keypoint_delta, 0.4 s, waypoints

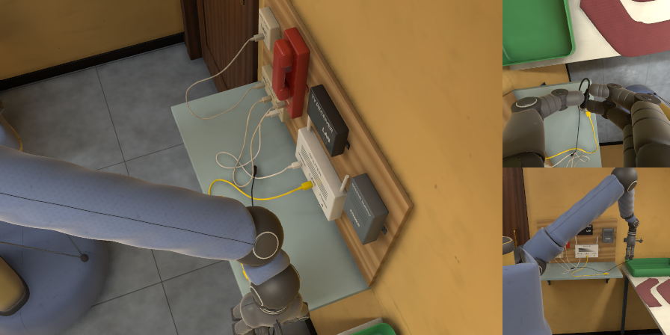R 34 1102 330, -1 100 7, -99 0 -16, 4, tips 0 -15 158, 15 13 160, -15 11 160. Base. Camera 1238, 0 85 53, 100 0 0

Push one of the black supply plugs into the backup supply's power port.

R500500500496500499505500500t500502499i500499499m500497499 B500500500
